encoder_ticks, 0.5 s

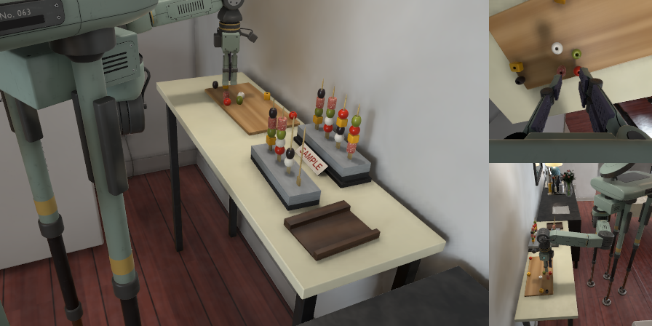R joints -60 100 81 87 80 99 13, 758 147 100, -1 -1 -100, -67 -74 1, 30. Torso joints 596. Base. Camera -249 -710 598, 67 52 -53, 63 -78 4
1365,3187,2972,3040,2953,3179,2199,30,596,0,0,2048

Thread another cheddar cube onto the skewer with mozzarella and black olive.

1486,3172,3022,2696,3012,3170,2464,30,596,0,0,2048
